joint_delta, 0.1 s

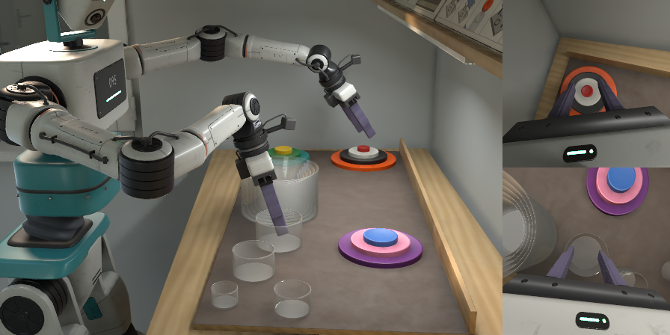R joints 79 31 -80 103 -113 87 -122, 511 -92 62, 28 7 -96, 22 -98 0, 60. L joints 101 42 -117 50 -90 51 -145, 723 482 107, 52 21 -83, 38 -92 0, 56. Torso joints 384. Base. Camera 597 -1339 603, -11 94 -32, 99 11 -2

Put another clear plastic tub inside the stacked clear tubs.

R500500500500500500500510 B500500500
